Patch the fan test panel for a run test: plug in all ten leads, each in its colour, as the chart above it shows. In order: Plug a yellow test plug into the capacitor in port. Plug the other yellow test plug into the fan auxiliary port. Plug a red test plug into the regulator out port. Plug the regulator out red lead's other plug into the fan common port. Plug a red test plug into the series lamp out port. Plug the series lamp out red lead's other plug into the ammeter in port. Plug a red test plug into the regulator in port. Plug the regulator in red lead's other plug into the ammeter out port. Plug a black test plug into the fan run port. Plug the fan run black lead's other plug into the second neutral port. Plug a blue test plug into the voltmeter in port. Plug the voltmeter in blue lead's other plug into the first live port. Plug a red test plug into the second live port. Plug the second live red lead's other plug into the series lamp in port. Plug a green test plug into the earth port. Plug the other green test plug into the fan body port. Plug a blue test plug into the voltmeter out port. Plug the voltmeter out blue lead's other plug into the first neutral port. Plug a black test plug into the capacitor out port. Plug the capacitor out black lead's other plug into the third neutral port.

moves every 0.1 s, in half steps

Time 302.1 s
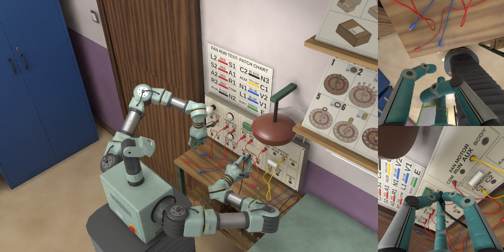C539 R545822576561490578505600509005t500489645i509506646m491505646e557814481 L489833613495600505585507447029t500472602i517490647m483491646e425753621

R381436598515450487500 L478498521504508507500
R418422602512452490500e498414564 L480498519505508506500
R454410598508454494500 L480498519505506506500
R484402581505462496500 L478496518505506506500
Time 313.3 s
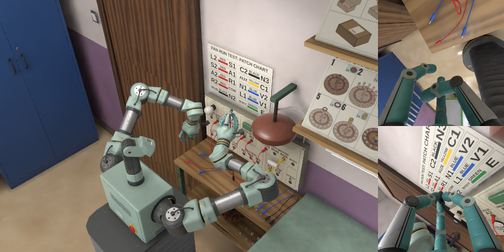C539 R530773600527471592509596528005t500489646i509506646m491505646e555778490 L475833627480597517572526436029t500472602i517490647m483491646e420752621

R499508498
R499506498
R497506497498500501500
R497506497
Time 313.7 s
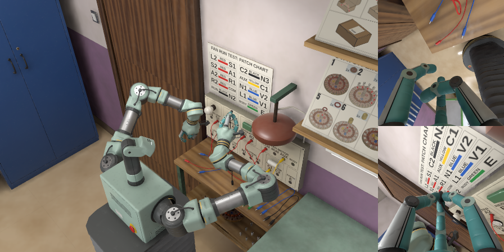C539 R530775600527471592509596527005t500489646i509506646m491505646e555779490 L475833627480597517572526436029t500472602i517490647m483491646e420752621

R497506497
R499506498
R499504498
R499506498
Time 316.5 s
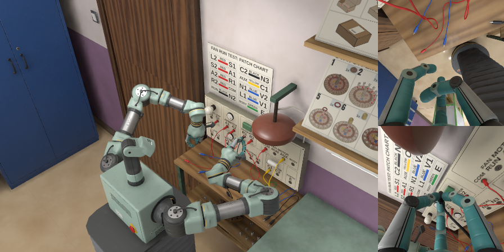C539 R542806585557490582503599510005t500489646i509505646m491505646e557799488 L487833615494600506574509434029t500472602i517490647m483491646e423755622

R566630429484532508500 L553498438481500480500
R579606445487528506500 L553498438482500478500
R594582463488522505500e502518459 L553498438482500478500
R604558494493516504500e504492473 L554498437481500477500
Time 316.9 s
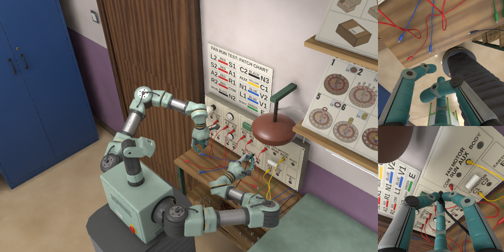C539 R554824575569498572501600502005t500489646i509505646m491505646e558810481 L495833606504600497575495434029t500472602i517490647m483491646e425759623

R605544517494512502500e504478492 L553498438481500480500
R593542537e500484513 L551498442481500480500
R577542545 L546498446482500481500
R556536542 L537496457486500483500
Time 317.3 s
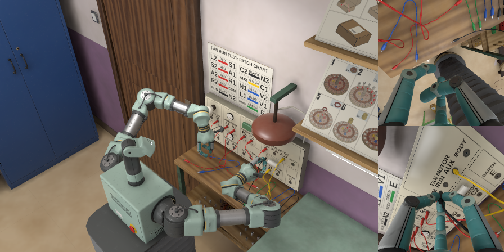C539 R569832579573500569500600500005t500489646i509505646m491505646e558807481 L504833597514598487573481435029t500472602i517490647m483491646e428763624

R535526533 L527498467490500488500
R518514519
hold
hold
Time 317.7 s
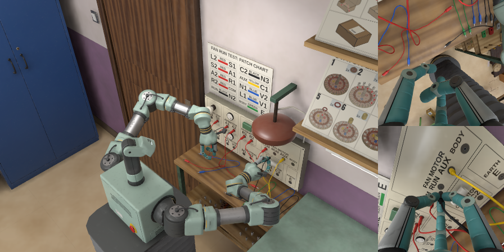C539 R574835583573500569500600500005t500489646i509505646m491505646e557808483 L508833593519597483572475436029t500472602i517490647m483491646e430765624

hold
hold
hold
hold
hold
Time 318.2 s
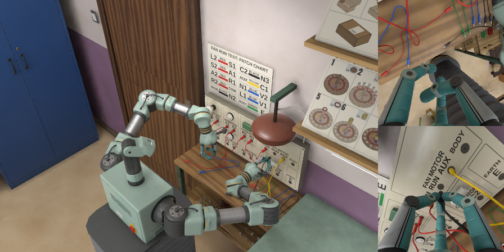C539 R574835583573501569500600500005t500489646i509505646m491505646e557808483 L508833593520597483572474436029t500472602i517490647m483491646e429765624

R497496500
hold
hold
R502498506
R509498511
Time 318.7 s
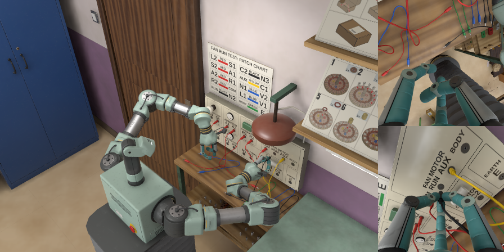C539 R574835584573501569500600500005t500489646i509505646m491505646e557808484 L508833593520597483572474436029t500472602i517490647m483491646e429765624

R515498518502498499500
R521498522
R521496522
R521496522
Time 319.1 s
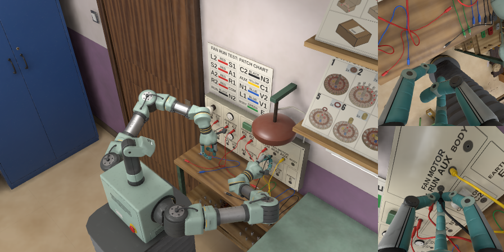C539 R577835587572500569500600500005t500489646i509505646m491505646e557807485 L508833593520597483572474436029t500472602i517490647m483491646e429765624

R519496520
R518498519
R518496519
R521496519 L497498500
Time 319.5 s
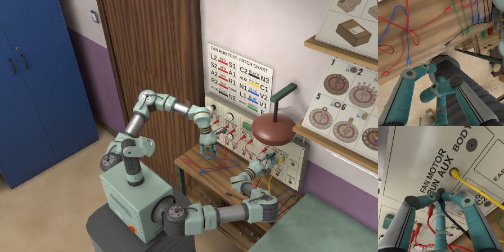C539 R579835589572500569500600500005t500489646i509505645m491505645e557807487 L507833593520597483572474436029t500472602i517490647m483491646e429765624

R517498517
hold
R513498513
hold
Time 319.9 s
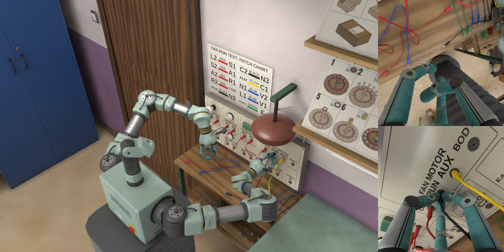C539 R580835590572500569500600500005t500489646i509505645m491505645e556807488 L507833593520597483572474436029t500472602i517490647m483491646e430765624

Rt500521487i474485480m526486480
hold
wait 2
R504498505
R498496501e499494506
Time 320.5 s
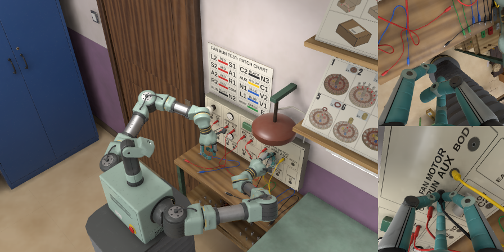C539 R580835590572500570500600500005t500489645i509505645m491505645e556807488 L507833593520597483572474436029t500472602i517490647m483491646e430765624

R496498498
R495496497
hold
hold
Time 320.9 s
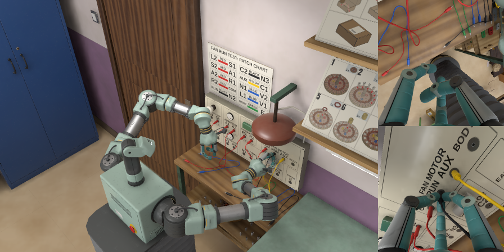C539 R580835590572500569500600500005t500489645i509506645m491505645e557806488 L508833593519597483572474436029t500472602i517490647m483491646e430765624

hold
hold
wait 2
R495498497
hold
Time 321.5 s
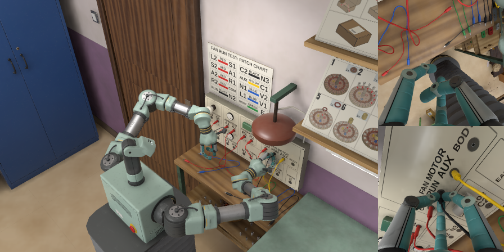C539 R580835590572500569500600500005t500489645i509506646m491505645e557806488 L508833593520597483572474436029t500472602i517490647m483491646e429765624

hold
hold
hold
Rt500516491i479488485m520488485 L502514490500498500500
Rt500505497i492495496m507496496 L511534478500496500500
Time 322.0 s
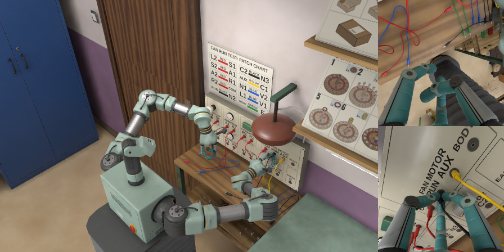C539 R580835590572500569500600500006t500488646i509506646m491505646e557806488 L508834593520597483573474436029t500472602i517490647m483491646e429765624

R496496498t500499500i501500500m499500500 L524570460500494500500
R497496500t500498500i502501500m499501500 L535600445500490500500
Rt500497500i502502500m498501500 L543632439500488500500
Rt500497499i503502499m497502499 L545650442500486500500
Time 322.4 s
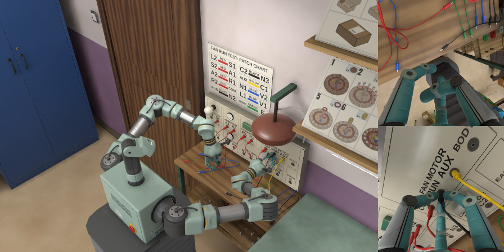C539 R580835590572500569500600500012t500485646i512507646m488507646e557806488 L513849586520597484576475440029t500472602i517490647m483491646e437772623

R492496494t500488500i512507500m489506500 L543660454499484498500
R482496484t500488501m488507501 L539656465500484497500
R463492468 L529630476500488497500
R445488449 L520598483500492497500
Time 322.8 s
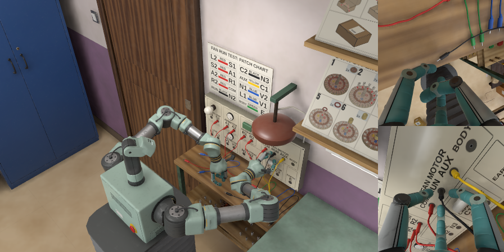C539 R578835588572500569500600500037t500473646i523514646m477513647e557806486 L519871581521597485580474446029t500472602i517490647m483491646e448787619

R424484428502492499500e510504443 L511558491
R410480411503478497500t500499500e510496419
R406486399507458496500e513480380 L500510497500498500500
R406494396512438495500e506474354
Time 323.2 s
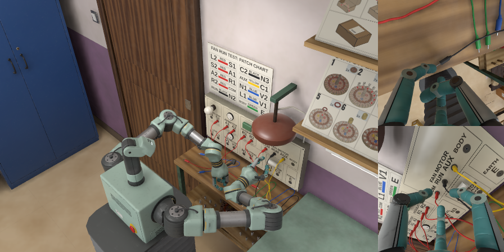C539 R565833575564498577501600502039t500472647i524514646m476514647e559807476 L521877580522597486581474447029t500472602i517490647m483491646e450792618

R411504399512426495500e499468339
R419510406512420495500e489470346
R424514412511420494500e480480360
R431516420509422495500e477484381
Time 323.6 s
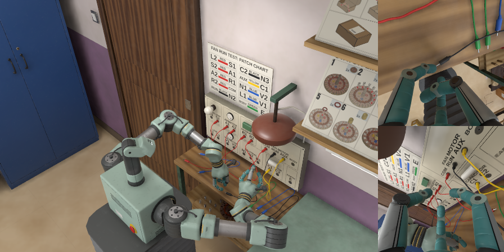C539 R553833562530490595501599510039t500472647i524514646m476514647e558802453 L521877580521597486581474447029t500472602i517490647m483491646e450792618

R435520424508424494500e477488407
R442520434506434495500e482488432 L496498501
R452518446503444495500e485498450
R467514463500462497500e489506468
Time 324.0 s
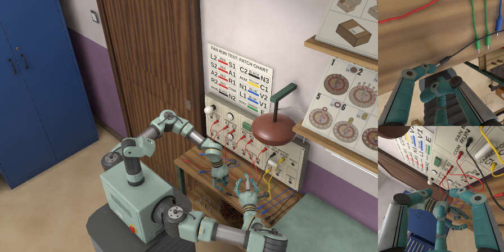C539 R544836552497485599499599515039t500472647i524514646m476514647e555801440 L521877580522597486581474447029t500472602i517490647m483491646e450792618

R479508478e493508482
R490504491499488498500
hold
hold
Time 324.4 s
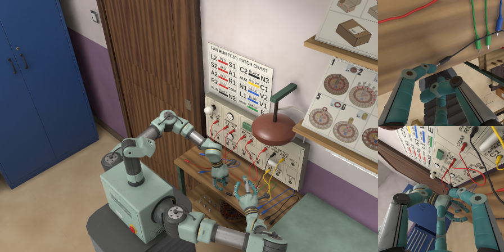C539 R543837550490486599499599514039t500472647i524514646m476514647e554802437 L521877580522597486581474447029t500472602i517490647m483491646e450792618

hold
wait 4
R497496503
hold
hold
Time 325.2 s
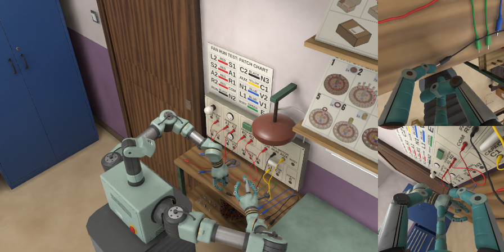C539 R543837551490486599499599514039t500472647i524514646m476514647e554801437 L521877580522597486581474447029t500472602i517490647m483491646e450792618

hold
L502504496
L508512494
L515526490
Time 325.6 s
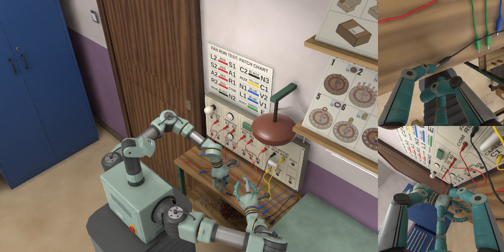C539 R543837551490486599499599514039t500472647i524514646m476514647e554801437 L521878579522597486581474447029t500472602i517490647m483491646e451793618

L520536486
L520542486
L518542487
L511532491500500497500
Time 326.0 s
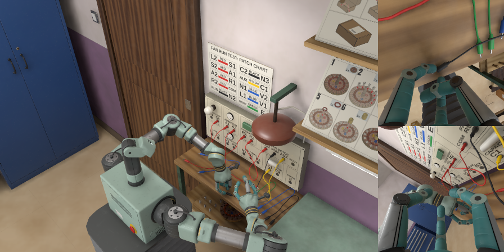C539 R543837551490486599499599514039t500472647i524514646m476514647e554801437 L524883578521597486581474447029t500472602i517490647m483491646e454797615

L506524495
hold
hold
hold
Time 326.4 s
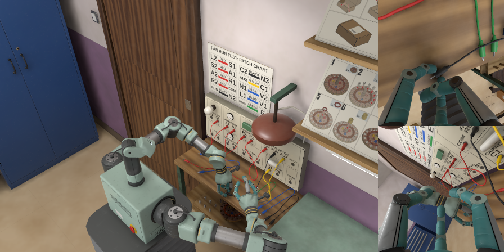C539 R542837551490486599499599514039t500472647i524514646m476514647e554801437 L525886577522596486581474447028t500472602i516491646m483491646e455800614

Li501500501m501499501
Li502499501m501498501
Lm501498502
Li492505500m509503500
L497504500i485509493m516508492
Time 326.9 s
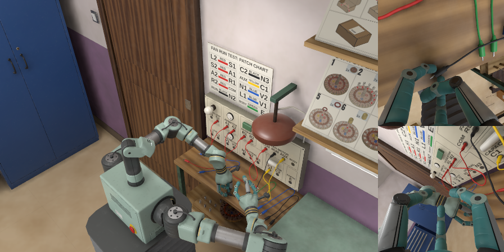C539 R543837551490486599499599514039t500472647i524514646m476514647e554801437 L526886577522596486581474447026t500472602i515491647m486492647e455800614

Li487507493m513507492
Li492502496m508503495
Li493498498m507499497
hold
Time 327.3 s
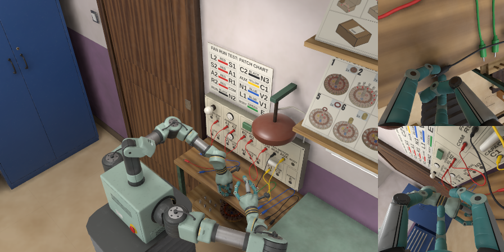C539 R543837551490486599499599514039t500472647i524514646m476514647e554801437 L526887577522596486581474447019t500472602i512497645m489496644e455800614

Lt500500499
hold
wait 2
L497492500
L496480501500502500500
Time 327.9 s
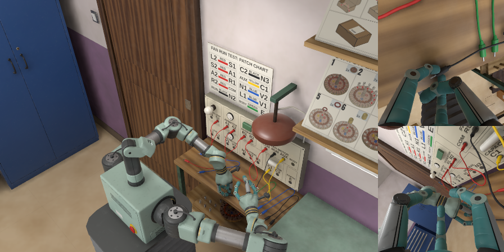C539 R543837551490486599499599514039t500472647i524514646m476514647e554801437 L526887577522596486581474447019t500472601i512496645m489496644e455800614

L497458503503506500500
L497430505506514498500
R494496502 L497404513513530494500
R491496508e502510506 L498384523519546492500e485406504
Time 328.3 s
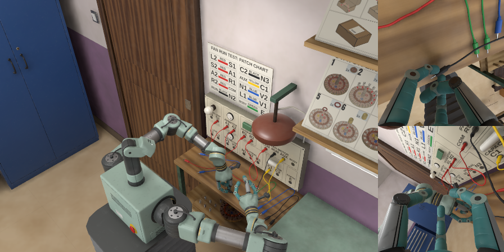C539 R543837551490486599499599514039t500472647i524514646m476514647e554801437 L525879578522597487577474442019t500472602i512495646m489495645e454794615

R480496527e504522517 L498374533525564487500
R466496549e508536535 L498368541528574484500
R447494580 L497368544530582480500
R433494605 L496368545529584476500
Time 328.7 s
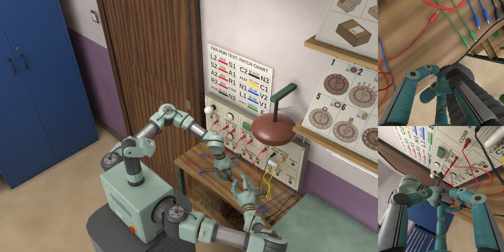C539 R539837556490486599499599514039t500472647i524514646m476514647e555805441 L526861583526596492551479416020t500472601i512495646m489495645e450779616

R430498616 L496374542526582475500
R435506616e518534628 L495384541524576475500
R451518603 L496408532517560480500
R466526588 L497432521513544484500
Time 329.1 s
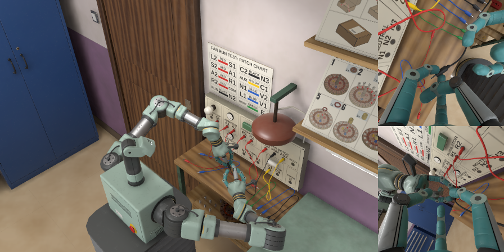C539 R530837573489486598499599514039t500472647i524514646m476514647e558811458 L526843589535593492512487402020t500472601i512495646m489495645e442769619

R480526566500502500500 L497458513507526489500
R489522546 L497478505503514495500
R493514526
L497494500
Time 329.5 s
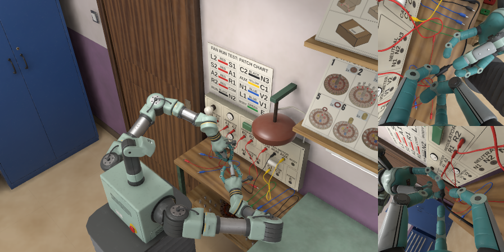C539 R528841582490486599499599514039t500472647i524514646m476514647e558815468 L526838591538592491500490401019t500472601i512495646m489495645e439768620

hold
hold
hold
R497496505t500504500i497498500m504498500
R498496510503500500500t500505500i496497500m504497500
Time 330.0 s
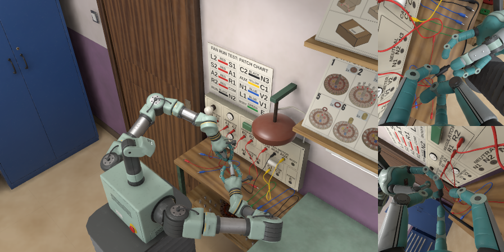C539 R528842583490486599499599514038t500473647i523514646m477514647e558815468 L526838591538592491500490401020t500472601i512495646m489495645e439768620

R496494517504498499500t500505500m505497500
R497494521506498501500t500505500i496498500m505497500
R497494521506498501500t500505500i496498500m505497500
R497496518506500501500t500505500i496498500m505497500
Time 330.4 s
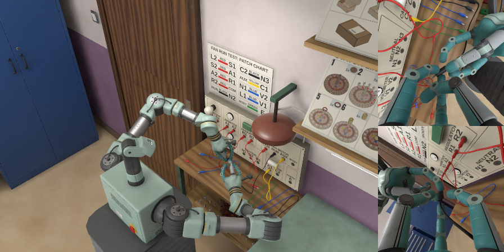C539 R527841585490484598498599516025t500480647i519511647m483510647e557816471 L526838591538592491500490401019t500472601i512495646m489495645e439768620

Rt500505500i496498500m505497500
Rt500505500i496498500m505497500
Rt500505500i496497500m505497500
R496496501t500505500i496497500m505497500
